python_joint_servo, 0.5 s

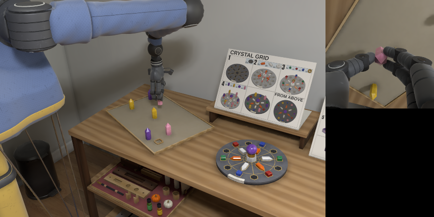R joints 85 18 -112 87 -67 -4 -45, 783 -26 115, 1 0 -100, -91 -40 -1, 14, tips 0 -19 176, 15 16 178, -15 18 177. Torso joints 902. Base. Camera -411 -1238 981, 62 62 -48, 68 -73 -7
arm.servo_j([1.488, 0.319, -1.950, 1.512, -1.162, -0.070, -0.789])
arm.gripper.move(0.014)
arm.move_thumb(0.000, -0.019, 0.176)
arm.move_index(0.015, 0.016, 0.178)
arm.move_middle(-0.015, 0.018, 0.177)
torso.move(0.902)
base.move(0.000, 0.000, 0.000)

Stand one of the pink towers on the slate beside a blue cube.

arm.servo_j([1.527, 0.533, -1.927, 1.689, -1.206, -0.088, -0.648])
arm.gripper.move(0.000)
arm.move_thumb(0.000, -0.011, 0.173)
arm.move_index(0.015, 0.009, 0.176)
arm.move_middle(-0.015, 0.011, 0.175)
